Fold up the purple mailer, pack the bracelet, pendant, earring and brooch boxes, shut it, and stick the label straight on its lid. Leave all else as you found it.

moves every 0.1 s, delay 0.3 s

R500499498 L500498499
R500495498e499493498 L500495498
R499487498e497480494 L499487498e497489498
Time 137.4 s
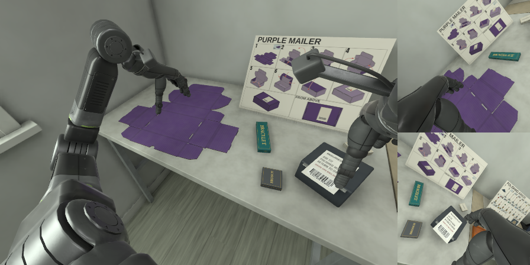C541 R556561299500600500569500573096t515488623i521606624m504606625r487607622l472604602e600533236 L470565367500600500431500427096t515512623i521394624m504394625r487393622l472396602e407574327 E544535

R499478497501500499500e495468490 L499478497501500499500e495479496
R499473497e493464489 L499472497e493471495
R499472498e493465490 L500472497e493468495
R500474499e494468491 L500474499e494468496
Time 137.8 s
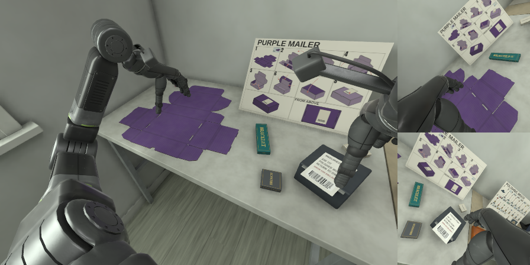C541 R557560301501600500569500573096t515488623i521606624m504606625r487607622l472604602e601529235 L472564368501600500431501428096t515512623i521394624m504394625r487393622l472396602e407572328 E544535

R501480499e495474493 L501479500e495474496
R502481500e495475493 L501480500e496475496
R502483500e496476494 L501482500e496477496
R501487500500500501500e496479495 L501487500500500501500e497481496
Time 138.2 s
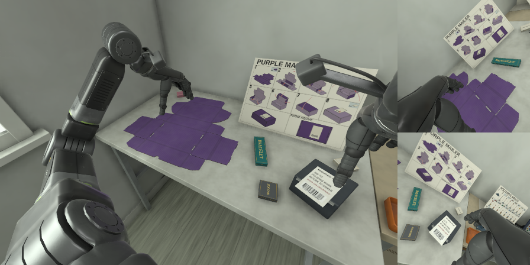C539 R561560305501600500569499573096t515488623i521606624m504606625r487607622l472604602e603527235 L476565373501600500431501428096t515512623i521394624m504394625r487393622l472396602e409570331 E544535

R501495499e498488497 Le499490497
hold
hold
L501498499
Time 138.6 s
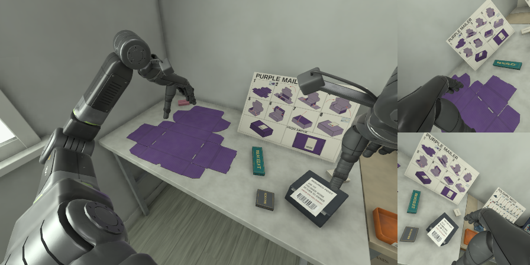C537 R565564308500600500569500572096t515488623i521606624m504606625r487607622l472604602e604527235 L480569376500600500431500428096t515512623i521394624m504394625r487393622l472396602e411571333 E544535

hold
hold
L501498499
L501500502500498499500
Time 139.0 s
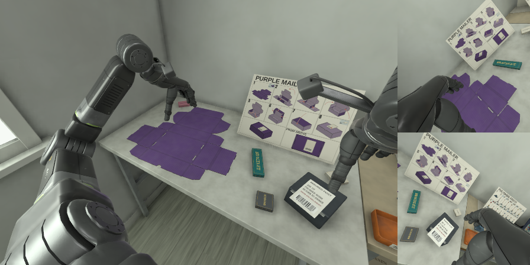C537 R565565308500600500569500572096t515488623i521606624m504606625r487607622l472604602e604527235 L480569376500600500431500428096t515512623i521394624m504394625r487393622l472396602e410571332 E544535

L501504508499496498500e506510502
R500499499 L502509513499493497500e511517503
L505513518498491496500e515521504
L507518522497489495500e519524504
L510523525496487494500e525528504
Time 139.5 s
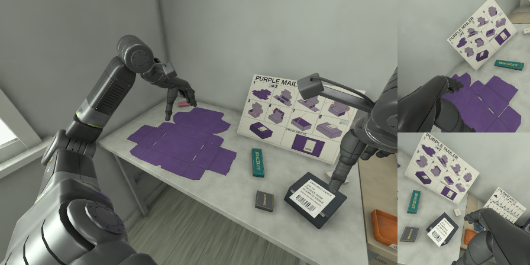C537 R565564308500600500569500572096t515488623i521606624m504606625r487607622l472604602e604527235 L480570379502600499434500425096t515512623i521394624m504394625r487393622l472396602e413574333 E544535

L514528526496485495500e531531504
L519532525495484496500e537532504
L526536523494484497500e544532504
L533538520494484498500e549530502
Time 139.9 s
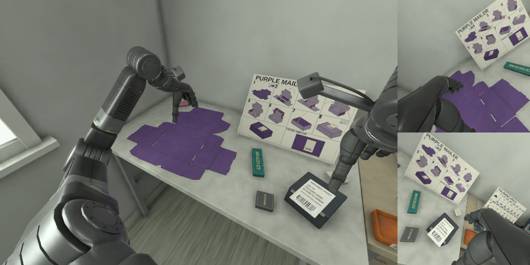C537 R565564308500600500569500572096t515488623i521606624m504606625r487607622l472604602e604527235 L484579389510599495447501415096t515512623i521394624m504394625r487393622l472396602e423586335 E544535

L540538516494485499500e554527500
L547537510494486500500e559523497
L554534503494487502500e563518495
L559529497496489504500e564513492
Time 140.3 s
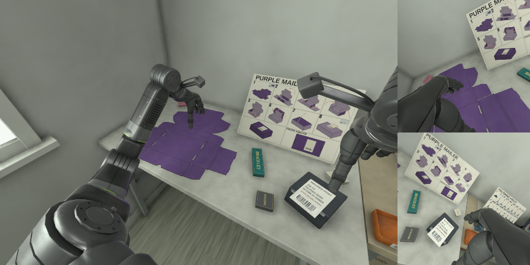C538 R565564308500600500569500572096t515488623i521606624m504606625r487607622l472604602e604527235 L495595398516598488468494405096t515512623i521394624m504394625r487393622l472396602e443597336 E544535

L562523491498490506500e564508490
L563516485499492506500e562503487
L562508481501493506500e559498485
L557502479503495507500e554495484
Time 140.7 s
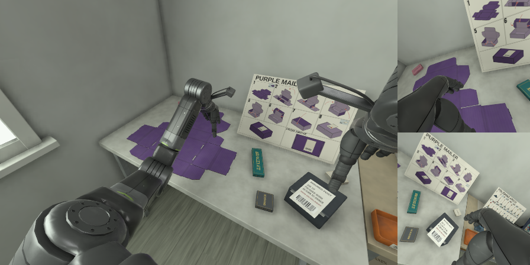C538 R564564308500600500569500572096t515488623i521606624m504606625r487607622l472604602e604527235 L517609399515597483485485402096t515512623i521394624m504394625r487393622l472396602e469603333 E544535

L553497477504496507500e549492483
L546493477504497506500e542491484
L540490478505498504500e535490485
L533490481504499504500e529491486
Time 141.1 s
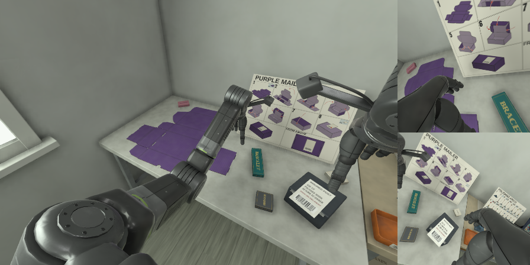C538 R564564308500600500569500572096t515488623i521606624m504606625r487607622l472604602e603527235 L542612392507599485495485401096t515512623i521394624m504394625r487393622l472396602e491601327 E544535

L525490485504499503500e522492489
L516493488503499502500e515495492
L508495493
hold
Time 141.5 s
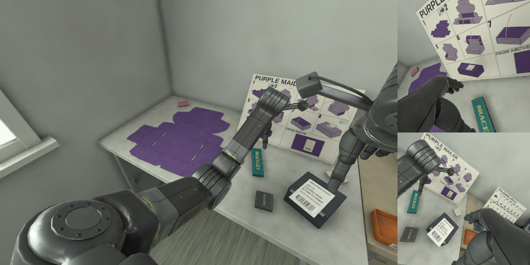C538 R564564308500600500569500572096t515488623i521606624m504606625r487607622l472604602e603527236 L557609385501600491499491400096t515512623i521394624m504394625r487393622l472396602e504598322 E544535

hold
hold
hold
hold
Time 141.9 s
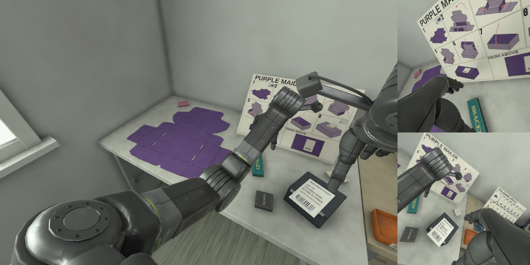C538 R564564308500600500569500572096t515488623i521606624m504606625r487607622l472604602e603527235 L560608383500600493500493400096t515512623i521394624m504394625r487393622l472396602e505597320 E544535

hold
L499498498
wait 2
L500498499
B501504504
B503513512
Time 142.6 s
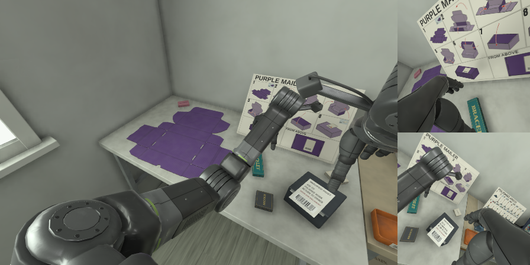C538 R564564308500600500569500572096t515488623i521606624m504606625r487607622l472604602e603527235 L560608382500600493500493400096t515512623i521394624m504394625r487393622l472396602e505597320 E544535

B505524524
B507535534
B509545544
B510552551
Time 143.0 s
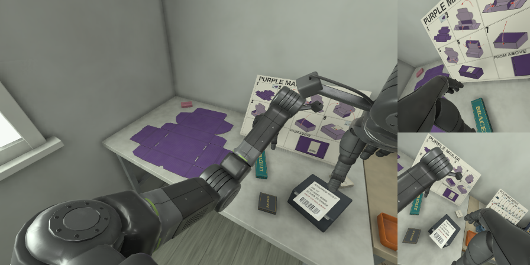C537 R564564309500600501569500572096t515488623i521606624m504606625r487607622l472604602e602527237 L560607383500600493500493400096t515512623i521394624m504394625r487393622l472396602e504597322 E544535

B511558557
B511560558
B511562560
B511560559
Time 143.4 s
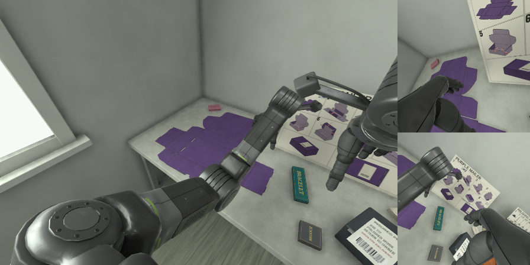C538 R564564308500600500569500572096t515488623i521606624m504606625r487607622l472604602e603527235 L560608383500600493500493400096t515512623i521394624m504394625r487393622l472396602e505597320 E544535

B510556555
B509550548
B508543541
B507533532
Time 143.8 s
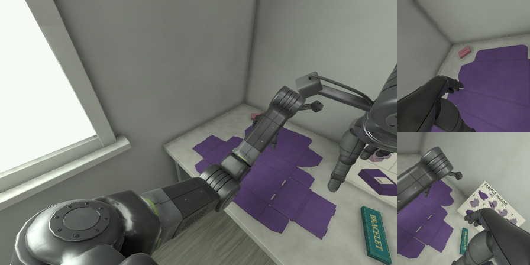C538 R564564308500600500569500572096t515488623i521606624m504606625r487607622l472604602e604527234 L560608382500600492500492400096t515512623i521394624m504394625r487393622l472396602e506597319 E544535

B505521521
B502509510
hold
hold
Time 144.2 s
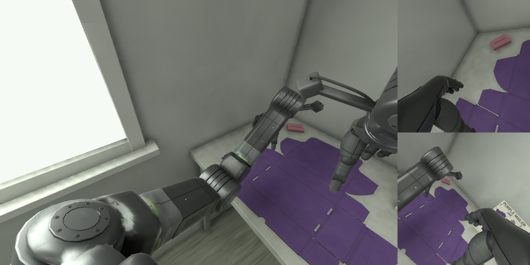C538 R564564307500600500569500572096t515488623i521606624m504606625r487607622l472604602e605527233 L561608382500600492500492400096t515512623i521394624m504394625r487393622l472396602e507597319 E544535

hold
hold
hold
hold
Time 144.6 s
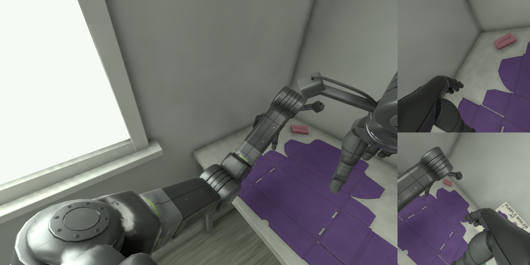C537 R564564308500600500569500572096t515488623i521606624m504606625r487607622l472604602e603527236 L560607383500600493500493400096t515512623i521394624m504394625r487393622l472396602e505597321 E544535

hold
hold
hold
hold
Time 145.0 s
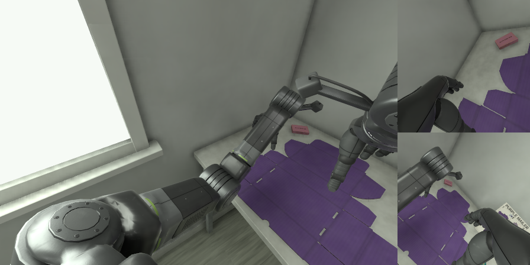C538 R564564308500600500569500572096t515488623i521606624m504606625r487607622l472604602e603527235 L560608382500600493500493400096t515512623i521394624m504394625r487393622l472396602e505597320 E544535

hold
R497500499500500502500
R494503499500500505500
R489506500499499509500
R484508500499499513500e503510501
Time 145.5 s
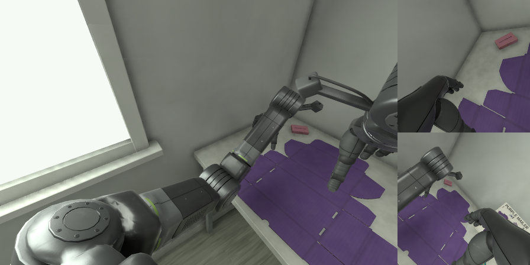C538 R564564308499600500569501572096t515488623i521606624m504606625r487607622l472604602e603527235 L560608382500600493500493400096t515512623i521394624m504394625r487393622l472396602e505597320 E544535

R478509500498499518500e502510502
R473509500498499522500e504513501
R467508499497499527500e505518501
R463505499497500531500e506521500
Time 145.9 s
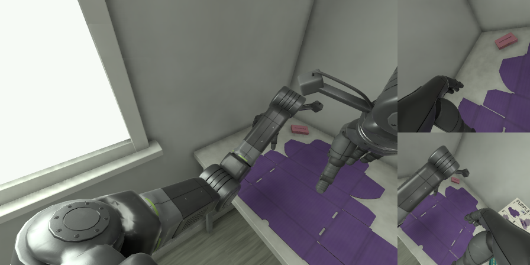C538 R557568309481598498567514573096t515488623i521606624m504606625r487607622l472604602e604531236 L560608383500600493500493400096t515512623i521394624m504394625r487393622l472396602e505597320 E544535

R461499498496502535500e506525500
R458492498495504539500e505528501
R460484499493505542500e505531500
R463475501492507547500e505533498
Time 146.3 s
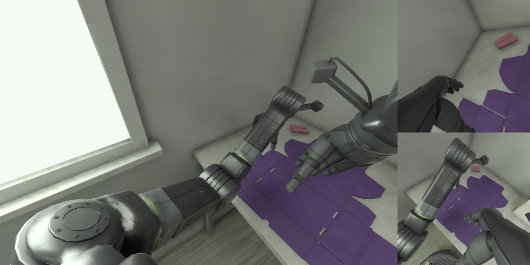C538 R540569308442581493554545571096t515488623i521606624m504606625r487607622l472604602e606539236 L560607382500600493500493400096t515512623i521394624m504394625r487393622l472396602e505597320 E544535

R470465504490509550500e504535497
R480456508488511553500e503537496
R495449512485512556500e502539494
R512445518482514559500e501541492
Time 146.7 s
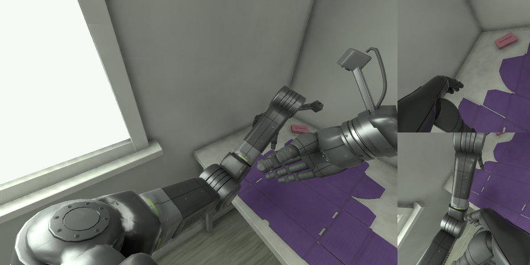C538 R523558309404528495520578560096t515488623i521606624m504606625r487607622l472604602e608552236 L560607382500600493500493400096t515512623i521394624m504394625r487393622l472396602e505597320 E544535

R532447523479515560500e499542490
R551455528477515561500e497543489
R570467532475516562500e495543487
R587485534472516563500e493544485
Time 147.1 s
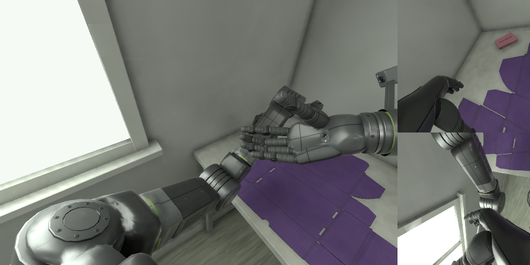C538 R527533317415451517460582540096t515488623i521606624m504606625r487607622l472604602e609567233 L560607382500600493500493400096t515512623i521394624m504394625r487393622l472396602e505597320 E544535

R600506534471515565500e492543483
R605531530470514565500e490542482
R603554525469513564500e489539481
R591569518470511561500e489532482
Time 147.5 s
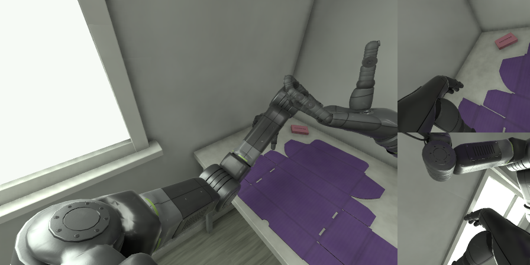C538 R564525333488419557411535530096t515488623i521606624m504606625r487607622l472604602e607584227 L560608382500600493500493400096t515512623i521394624m504394625r487393622l472396602e505597320 E544535

R569574513471509556500
R542568511470506547500
R517554510470503537500e505493499
R503541507470501529500e509482504
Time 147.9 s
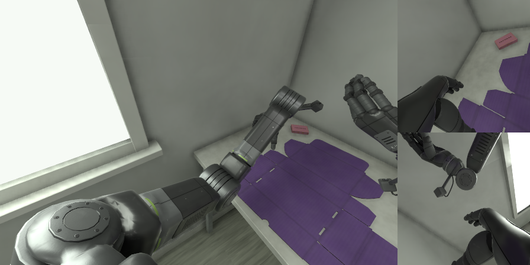C538 R604553343551471581415471544096t515488623i521606624m504606625r487607622l472604602e603597220 L560607382500600493500493400096t515512623i521394624m504394625r487393622l472396602e505597320 E544535

R498539501469500526500e513476503
R505539491470502525500e516472498
R512542482471504525500e515475494
R517540475473506525500e514477491
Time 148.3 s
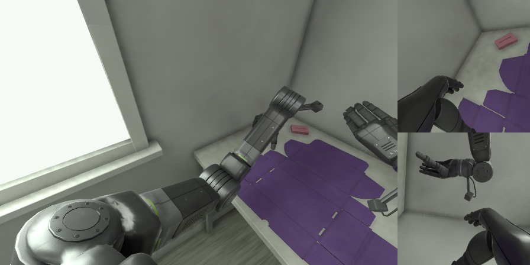C538 R609576346554532578433459562096t515488623i521606624m504606625r487607622l472604602e607591220 L560608382500600493500493400096t515512623i521394624m504394625r487393622l472396602e505597320 E544535

R516537470475508525500e512480489
R514531468477508524500e510481489
R511525468479508522500e509483490
R508519469481508520500e507486491
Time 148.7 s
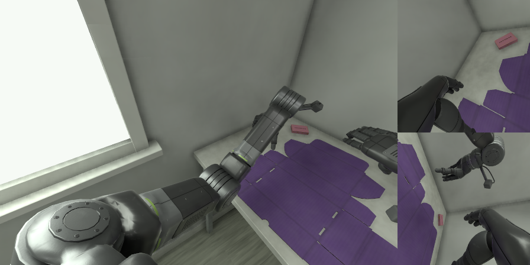C538 R615595336540575553453467582096t515488623i521606624m504606625r487607622l472604602e612582216 L560607382500600493500493400096t515512623i521394624m504394625r487393622l472396602e505597320 E544535

R506515470483507519500e506488492
R503510473485506516500e505489493
R503507476488505514500e504491494
R501504480490504511500e503492495
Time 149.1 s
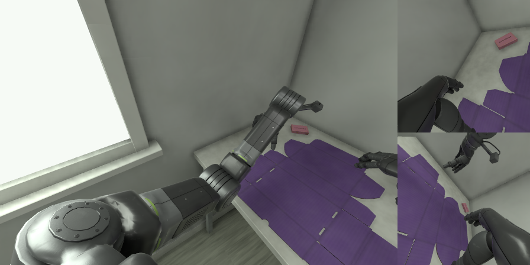C537 R618605322518595526471480593096t515488623i521606624m504606625r487607622l472604602e615576211 L560608382500600493500493400096t515512623i521394624m504394625r487393622l472396602e505597320 E544535

R501501484492504509500e502493496
R499501488494503507500e502496498
R499500492496502504500
R499500496498501502500
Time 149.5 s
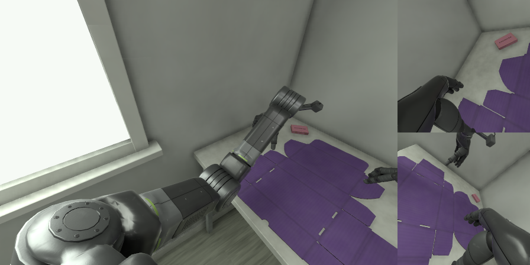C537 R618608313503599510480490597096t515488623i521606624m504606625r487607622l472604602e617573209 L560608383500600493500493400096t515512623i521394624m504394625r487393622l472396602e505597320 E544535

R499498499
hold
hold
hold
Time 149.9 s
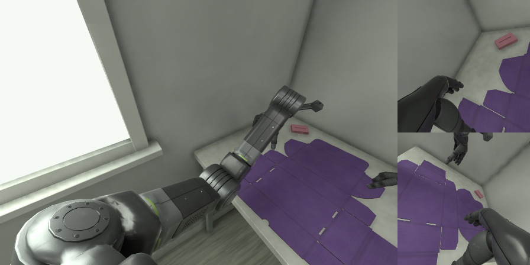C538 R618608311498600507482493598096t515488623i521606624m504606625r487607622l472604602e617572208 L560607382500600493500493400096t515512623i521394624m504394625r487393622l472396602e505597320 E544535

hold
R498498499
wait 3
E492502
E468507
E436515
